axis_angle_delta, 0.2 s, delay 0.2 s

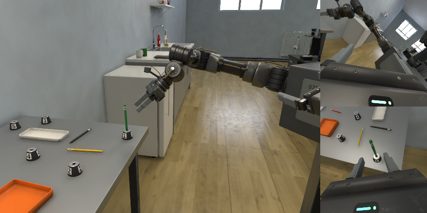R 688 -429 146, 73 -19 -66, -24 -97 1, 56. L 421 78 323, -28 -96 -7, -88 23 41, 110. Base. Camera 1007 449 486, -41 -85 -35, -90 43 0

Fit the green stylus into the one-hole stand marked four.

right position: 0.6 -0.2 -0.5; rotation: -0.14 0.48 -0.86 1.5
left position: -0.1 -0.1 0.1; rotation: 0.33 -0.76 -0.56 0.1
